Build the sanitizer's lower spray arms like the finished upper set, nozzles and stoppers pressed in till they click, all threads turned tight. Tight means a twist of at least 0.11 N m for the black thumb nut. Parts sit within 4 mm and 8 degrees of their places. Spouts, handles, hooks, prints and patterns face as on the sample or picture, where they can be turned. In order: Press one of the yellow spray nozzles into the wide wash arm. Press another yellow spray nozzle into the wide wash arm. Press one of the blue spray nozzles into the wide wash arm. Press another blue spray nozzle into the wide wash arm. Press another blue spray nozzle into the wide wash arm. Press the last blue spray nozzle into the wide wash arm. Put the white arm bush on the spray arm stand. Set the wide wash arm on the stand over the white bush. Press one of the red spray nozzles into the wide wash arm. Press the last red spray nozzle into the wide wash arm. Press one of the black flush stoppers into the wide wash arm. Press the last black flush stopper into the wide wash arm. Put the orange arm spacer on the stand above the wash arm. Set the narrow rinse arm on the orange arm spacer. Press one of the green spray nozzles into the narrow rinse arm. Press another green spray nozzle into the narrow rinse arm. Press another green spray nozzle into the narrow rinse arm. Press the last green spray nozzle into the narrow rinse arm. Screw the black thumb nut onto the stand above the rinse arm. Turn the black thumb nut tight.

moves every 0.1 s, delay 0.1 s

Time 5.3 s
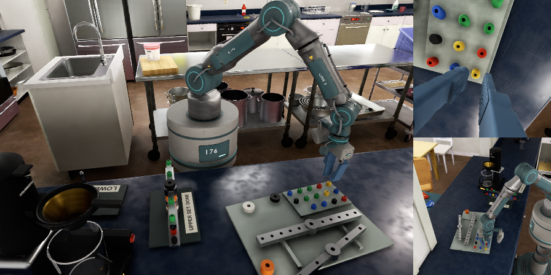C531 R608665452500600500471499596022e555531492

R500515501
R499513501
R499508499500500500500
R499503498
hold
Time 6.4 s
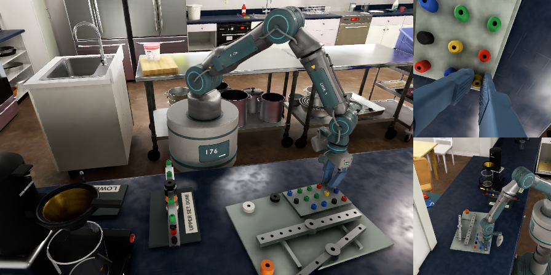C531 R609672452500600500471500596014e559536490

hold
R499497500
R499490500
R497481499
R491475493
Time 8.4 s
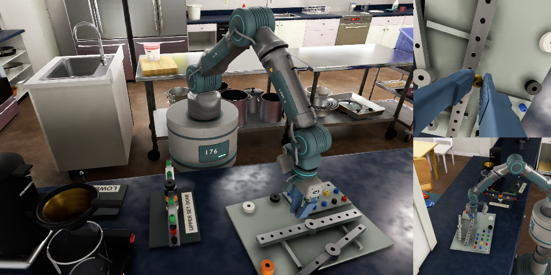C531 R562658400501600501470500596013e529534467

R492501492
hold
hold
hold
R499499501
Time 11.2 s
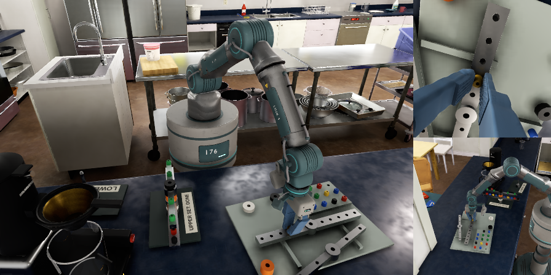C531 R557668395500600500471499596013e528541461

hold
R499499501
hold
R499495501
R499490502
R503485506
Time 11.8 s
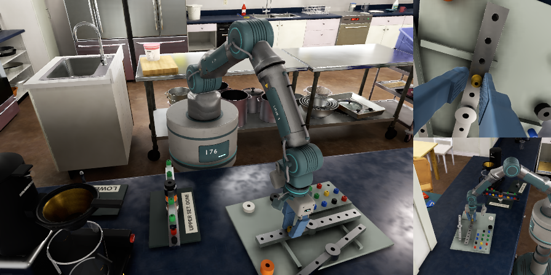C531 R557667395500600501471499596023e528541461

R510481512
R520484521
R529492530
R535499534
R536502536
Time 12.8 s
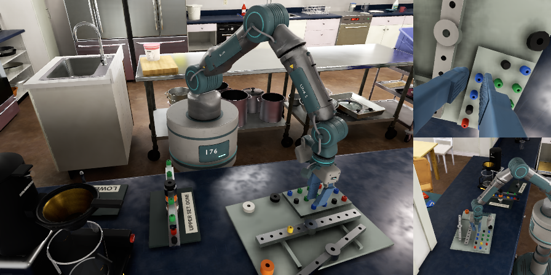C531 R585662423499600500471500596023e543533477

R532502533
R526503528
R518505520
R510504512
R504501505
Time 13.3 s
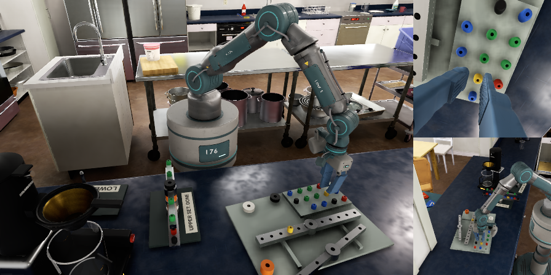C531 R601665438499600500471500596023e552534484

hold
hold
hold
R498505501
R498511501
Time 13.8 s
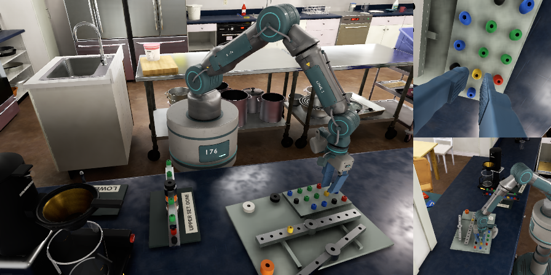C531 R602665439499600500471500596023e553534485

R498513501
R499511501
R499507500
R499503499
hold
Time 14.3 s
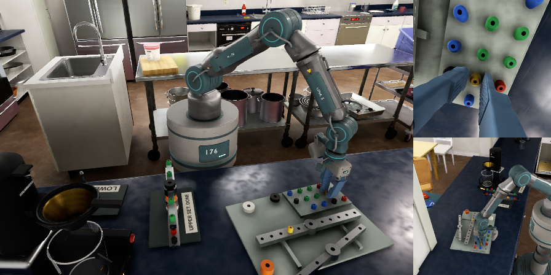C531 R602671439499600500471499596023e554538483

hold
R499498501500500499477
hold
R499499500500500500500
hold
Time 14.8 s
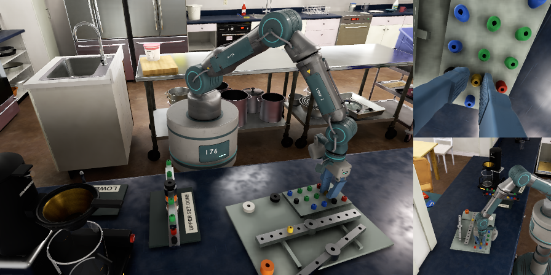C531 R602672439500600500471500596015e554538483

hold
hold
R499497501
R499489501
R498480499
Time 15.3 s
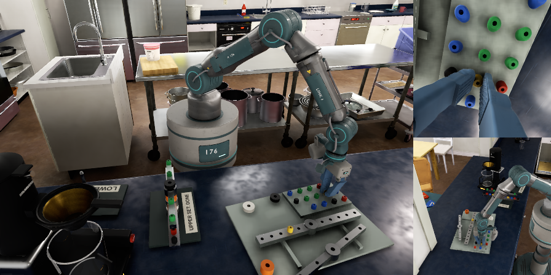C531 R602672439500600500471499596013e554538483

R494473488
R490472475
R487479461
R485487453
R484492451
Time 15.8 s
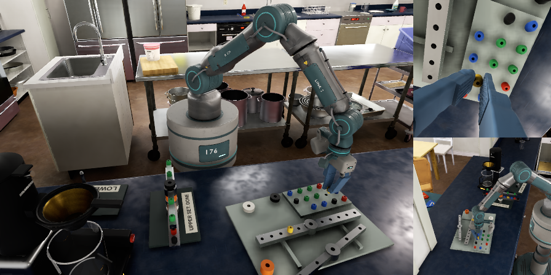C531 R599660429500600501471499596013e549534481

R485493454
R488496464
R491500476
R495500488
hold
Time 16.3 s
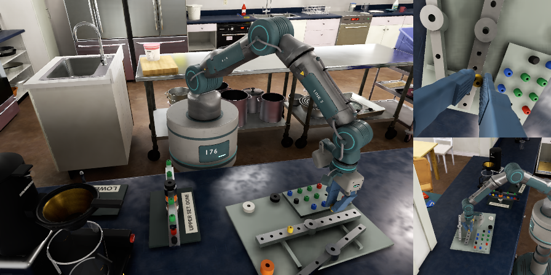C531 R593658407500600501471499596013e545541470

hold
hold
R499509501500499500500
R499518501
R499519500
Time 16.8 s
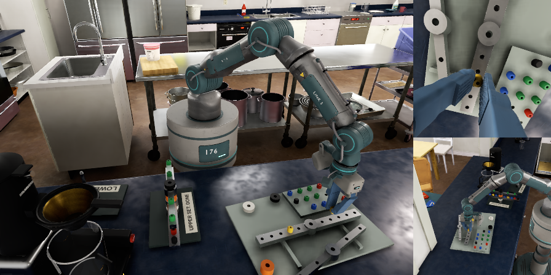C531 R592660406500600500471499596013e545543470

R499513500
R498510501
R498511502
R498515502
R498517502
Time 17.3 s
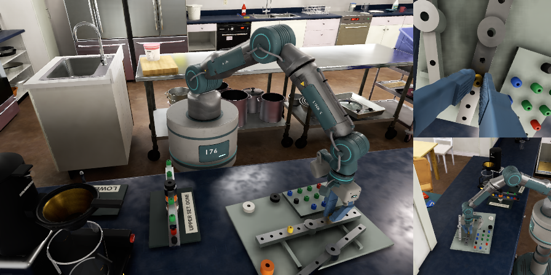C531 R593667406500600500470500595013e546547468

R498515502
R498514502
R498508502
R498501501
R498499501
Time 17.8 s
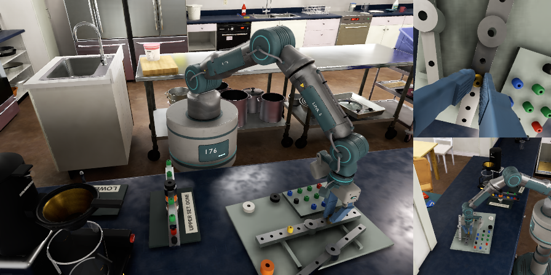C531 R593667406500600500470500595013e547548467

hold
hold
R498499502500500500510
R498499502500500500509
hold
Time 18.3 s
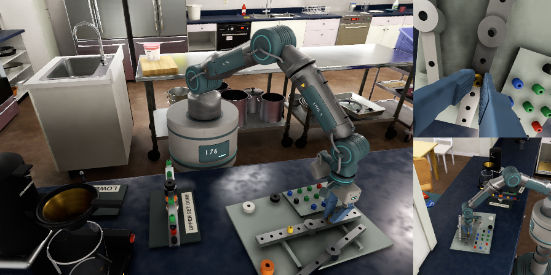C531 R593667406500600501470499595013e547547468

hold
R499496501
R499490501
R501485506
R506481515
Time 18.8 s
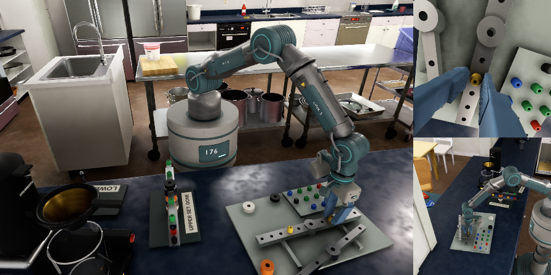C531 R593666406500600500470499595022e546546468

R512484527
R518493537
R522501543
R523503545
R522503544
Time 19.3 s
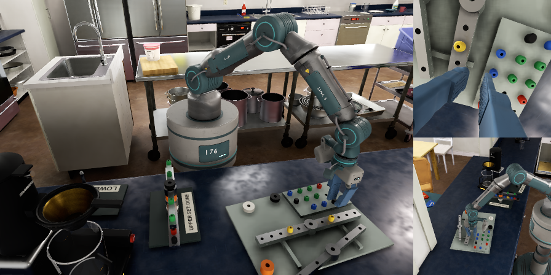C531 R600661421499600500470500595022e550539477

R520503542
R517504535
R512505526
R506504515
R502501506
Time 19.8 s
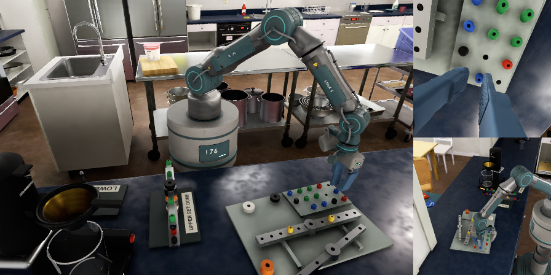C531 R611664441499600500470500595022e557537486

hold
hold
R499505500500501500500
R499511500
R499514501
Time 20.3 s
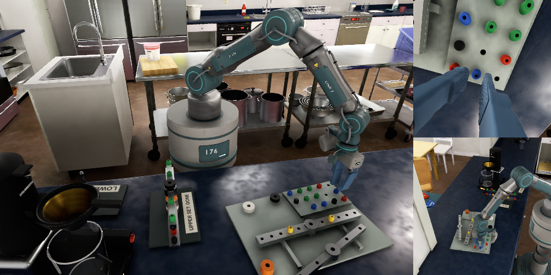C531 R612666442499600500471500596022e558538487

R498512501
R499507500500500499500
R499502498
R499500499
hold
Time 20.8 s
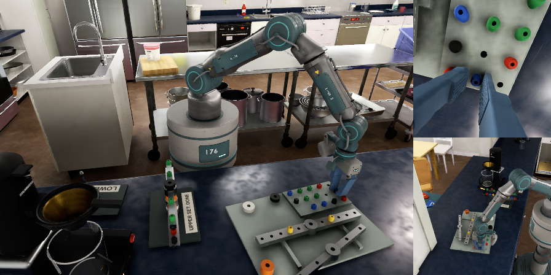C531 R612672442500600500471499596022e559541485

R499499501500500500478
hold
hold
hold
hold
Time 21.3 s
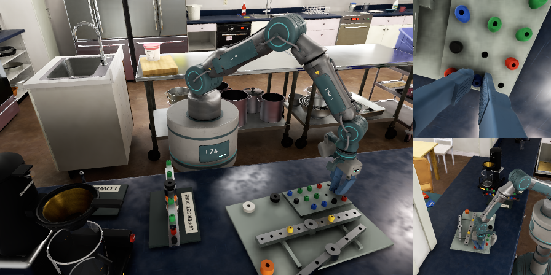C531 R612672442500600501471499596014e559541485

hold
R498496501
R498488501
R498479498
R494473487
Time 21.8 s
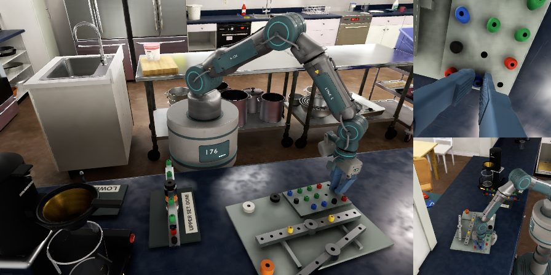C531 R612670442500600501471499596013e559540485

R489472474
R484479461
R481487452
R480492450
R482494453
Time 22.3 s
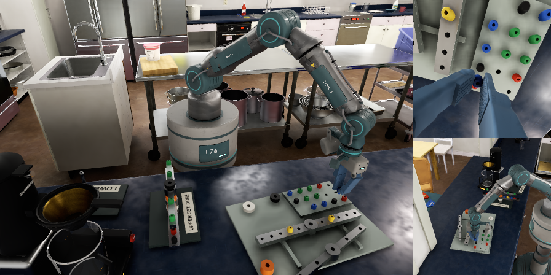C531 R606659426500600501471499596013e552538480

R485497464
R489500476
R494500488
hold
hold
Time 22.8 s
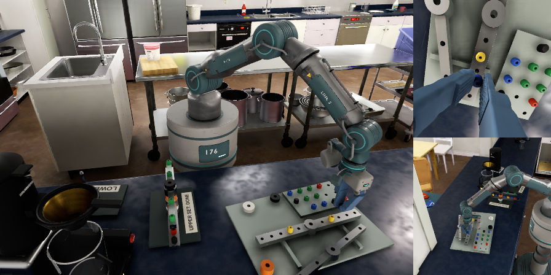C531 R600658409500600501471499596013e548544471

hold
R499508500500499500500
R499517500
R499519500
R499513500
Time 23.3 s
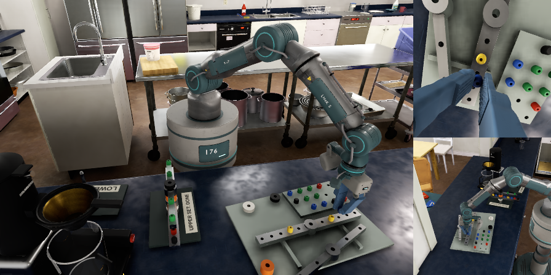C531 R600662408499600501470499595013e549547470

R498510501
R498511502
R498515502
R497518502
R497517502
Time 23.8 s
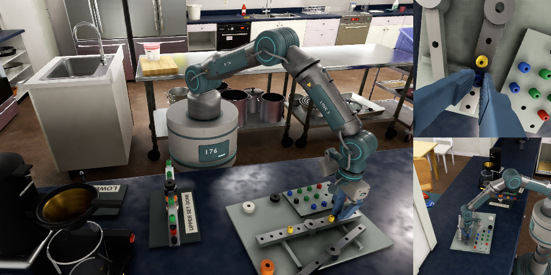C531 R600667408500600500470501595013e550549469

R497513502
R498506501
R498500501
R498498501
hold
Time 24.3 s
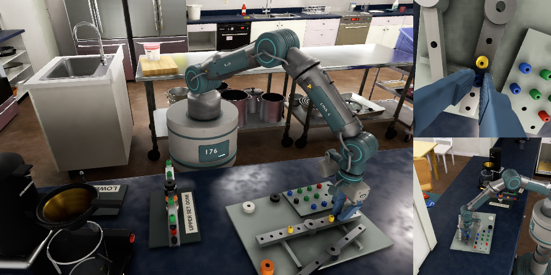C531 R600668408500600501470499595013e550550469

hold
hold
hold
R498498502
hold
hold
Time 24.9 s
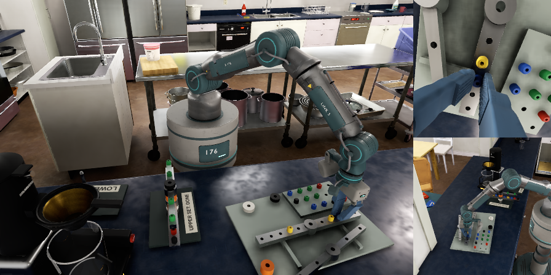C531 R600668408500600501470499595013e550549469

hold
R498498501500500500510
R498498501500500500509
hold
hold
R499496501
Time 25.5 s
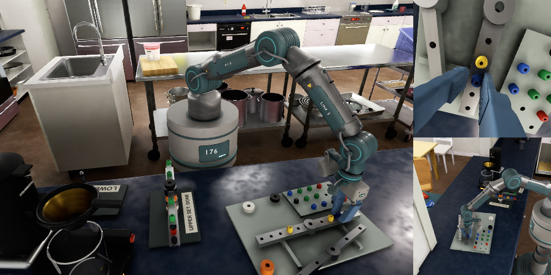C531 R599667409500600501470499595022e550549469

R499490501
R497484507
R494480518
R491484529
R489494539
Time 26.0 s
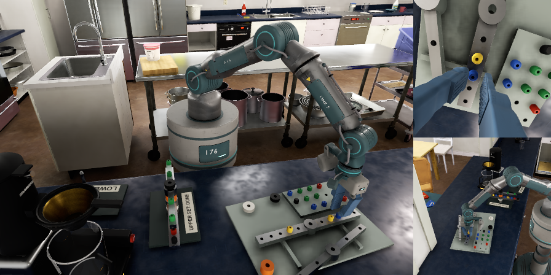C531 R599662412500600501470499595022e549543472

R489505536500501500500
R493511524
R496510512
R497505504
R498500501
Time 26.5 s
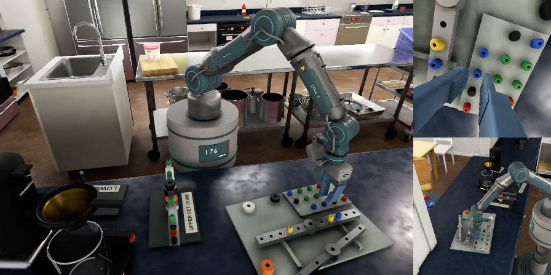C531 R595664426500600500471500596022e548536478

hold
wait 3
R499499500
hold
hold
hold
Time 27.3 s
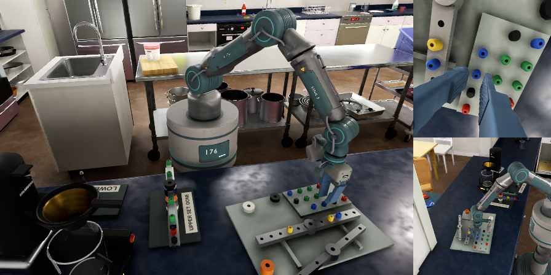C531 R595665426500600500471499596022e548536478

R499505501
R499511501
R499514500
R499512500
R499507500
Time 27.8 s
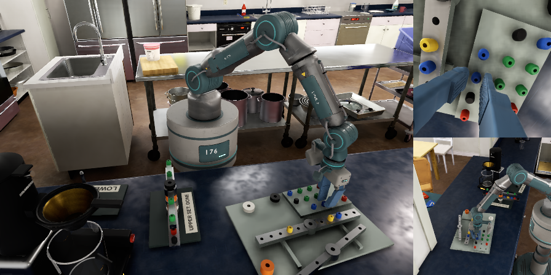C531 R595670426500600501471499596022e549539477

R499502499
hold
hold
R499499501500500500478
hold
hold
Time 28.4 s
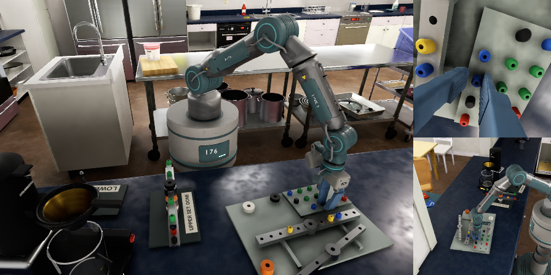C531 R595672426500600501471499596022e550540476

hold
R499497500
R499491500
R498483500
R497474497
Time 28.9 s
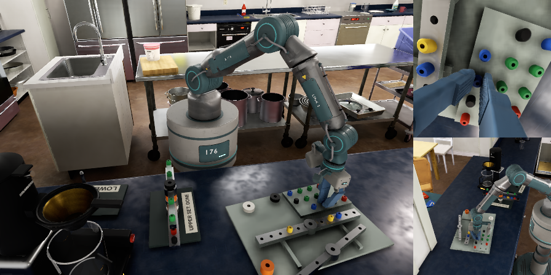C531 R595671426499600501471499596013e550540476

R494469491
R488474478500499500500
R483484466
R481492462500499500500
R482495465
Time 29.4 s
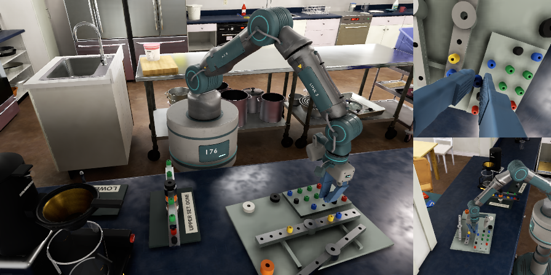C531 R591658417500600501470499595013e544536475

R485497473
R489500483
R494501492
hold
hold
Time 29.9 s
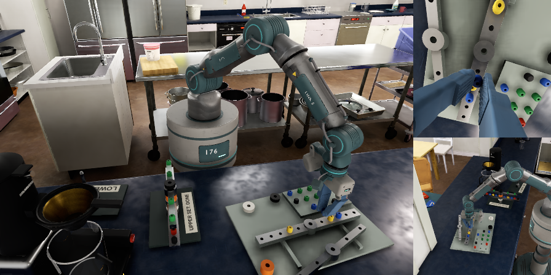C531 R585658404500600501469499595013e541540469

R500498501500499500500
hold
R499499501
hold
hold
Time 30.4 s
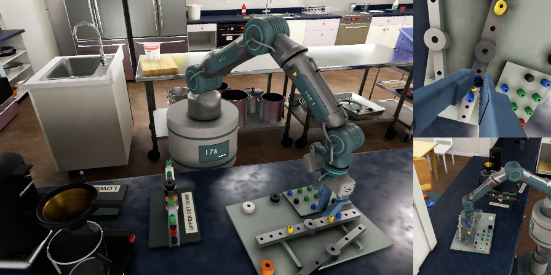C531 R585658404499600501468499595013e541540469

R498508501500501500500
R498518501500502500500
R498519501
R498513501
R498511501
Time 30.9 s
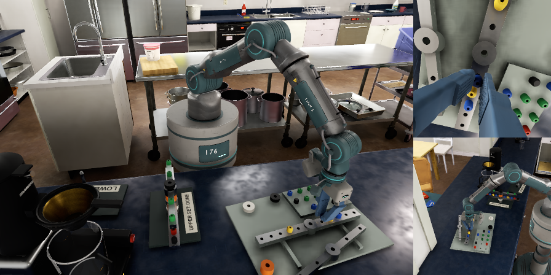C531 R585664404499600501470499595013e542543467

R498512502
R498514502
R498515502
R498515502
R498514502
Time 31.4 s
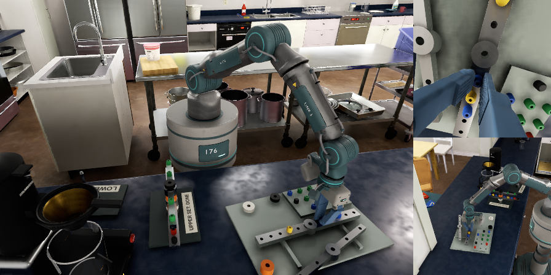C531 R584667404500600500470500595013e543545466

R498507501
R499500501
R499499501
hold
R498499502
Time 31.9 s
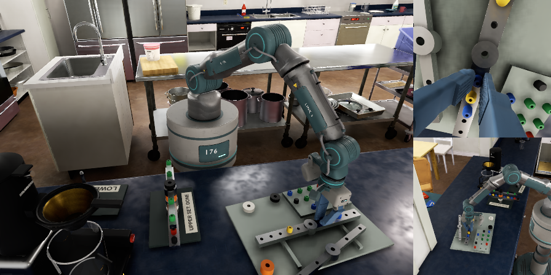C531 R585667404499600501470499595013e543546466

hold
R498499502500500500510
R498499502500500500509
hold
hold
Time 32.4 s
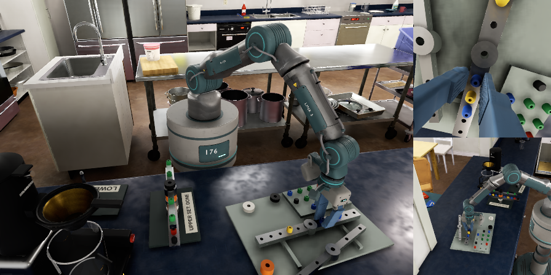C531 R584668404499600501470499595023e542545466

R499497500
R499492501
R499486504
R499482514
R499482525
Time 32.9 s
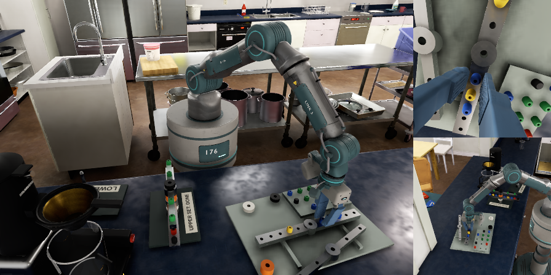C531 R584665404499600501470499595022e542543467

R500489537
R501499542500501500500
R501509534
R500512519
R499509507
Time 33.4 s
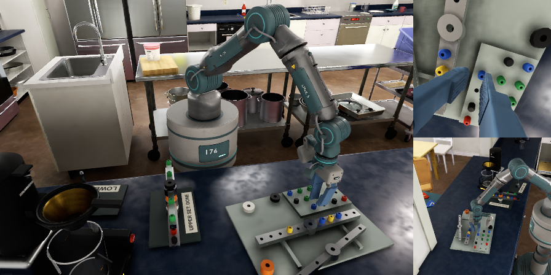C531 R585662422499600500471500596022e543533476

hold
R498498501
hold
hold
hold
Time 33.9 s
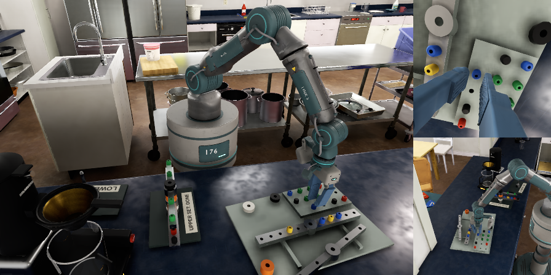C531 R585665423499600500471499596022e543534476

R499506501
R499512501
R499514501
R499511500
R499507500
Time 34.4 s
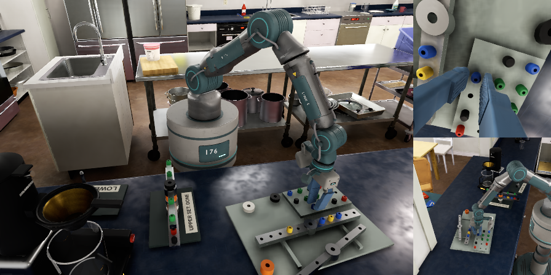C531 R585670423499600501471499596022e545536475

R499503499
hold
hold
R499498500500500499478
hold
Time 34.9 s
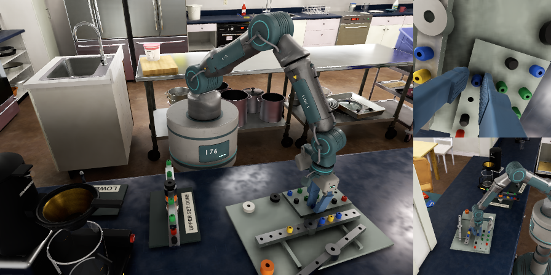C531 R585672423499600501471499596022e545538474

hold
R499499501
R499498501
R499490501
R497481499
